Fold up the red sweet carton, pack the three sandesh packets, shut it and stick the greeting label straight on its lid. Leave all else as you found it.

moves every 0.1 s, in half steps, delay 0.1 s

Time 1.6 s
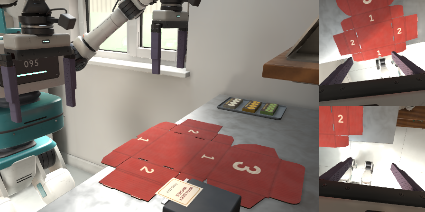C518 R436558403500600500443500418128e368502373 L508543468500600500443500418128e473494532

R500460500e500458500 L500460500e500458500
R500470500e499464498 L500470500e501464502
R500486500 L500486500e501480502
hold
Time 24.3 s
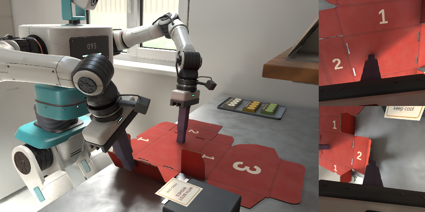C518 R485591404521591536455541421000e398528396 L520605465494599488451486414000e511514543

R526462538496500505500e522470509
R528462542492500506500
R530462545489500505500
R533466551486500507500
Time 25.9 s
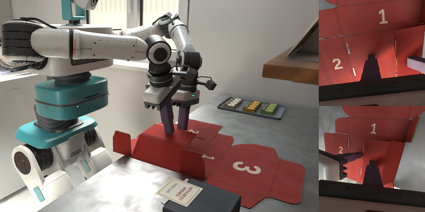C518 R509589447517594530453534418000e426521408 L520605465493599488451486414000e511514543

hold
R501484493496500502500
R500460491491500505500
R500438491486500507500
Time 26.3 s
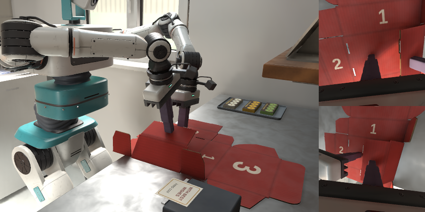C518 R509586446516595528453532418000e426521408 L520605465493599488451486414000e511514543

R496424488483500511500e516444530 L498524501
R491418478483500511500e508442529 L498510501
R484420465485500510500 L501492502
R482438464490500507500 L515468508
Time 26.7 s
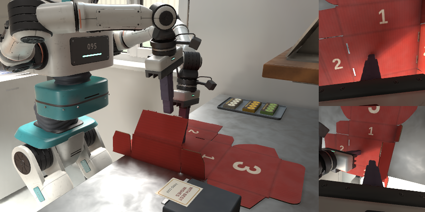C518 R507567441509599515451517415000e428508414 L520605465493599488451486414000e511514543

R484462472495500503500 L533450517502500499500
R492500488496500502500 L556458530504500498500
R501540502 L574476538505500497500
R508578512 L586488546507500496500
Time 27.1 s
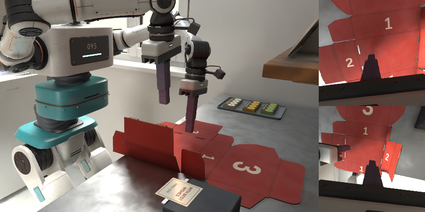C518 R505564438507599512451514414000e427506414 L529597470494599490451488414000e512511546

R510602515 L589492546507500496500
R509614518e514540493 L589496546506500495500
R512616519e517540498 L589502546508500494500
R511608517e521542501 L582516541509500495500
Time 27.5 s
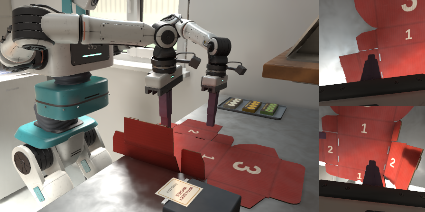C518 R507587442506599512451514414000e430514412 L549595481497600495451494413000e515515549

R507596514 L571532533507500496500
R505572509 L552542523504500495500e506550486
R502550504 L531544513503500496500e506548490
R501530502 L513536504
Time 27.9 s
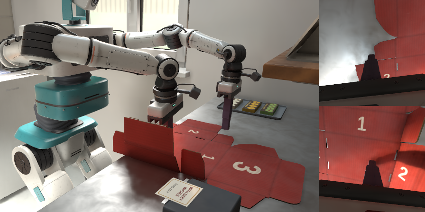C518 R508605444506599512451514414000e434522413 L562602487499600499451499413000e515524546

R501526502 L504524495
L499514489
R500526500 L494506485
L495502487
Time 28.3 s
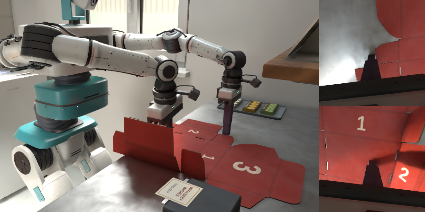C518 R508605444507599512451514414000e434523413 L562606486500600500450500413000e515529543

L497502490
L497498490
R501526502 L497492490
L497484490
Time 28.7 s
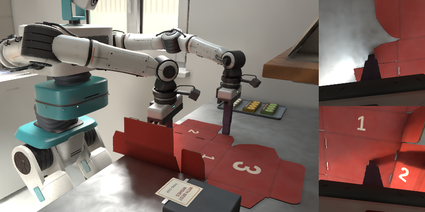C518 R508605444507599511451513414000e434523413 L562606486500600500451501413000e515529543

L496476488
L494468483
L490462476
L485460467493500504500
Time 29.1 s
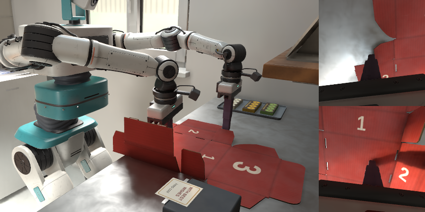C518 R508605444507599511451513414000e434523413 L562599485501600501451501413000e514527542

L479462459488502508500
L474472450485502510500
L471486443483500511500
L470498441483500511500
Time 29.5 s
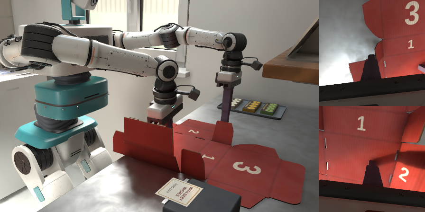C518 R508605444507599511451513414000e434523413 L557591477496600492451491413000e512524540

L472504445482500509500
L472514445484500508500
L475524448488500508500
L478536453490500507500
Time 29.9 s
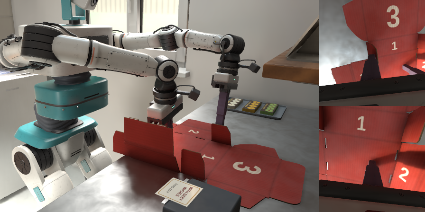C518 R508605444507599511451513414000e434523413 L550593464489597480452477415000e510528535

L483544462491500505500
L489548474495500503500
L494546483
L500532491
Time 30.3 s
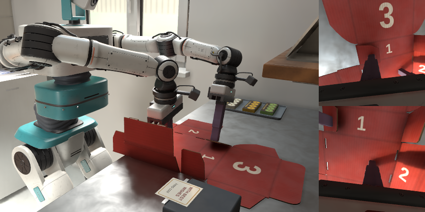C518 R508605444507599511451513414000e434523413 L546602458486596476452472417000e509534532

hold
hold
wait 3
L506506499
hold
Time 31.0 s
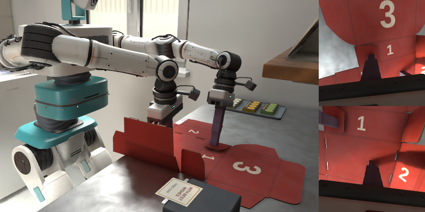C518 R508605444507599511451513414000e434523413 L546603458487596476452472416000e508535531

hold
L505490502502500499500
L508470507504500498500
L507446519507500496500
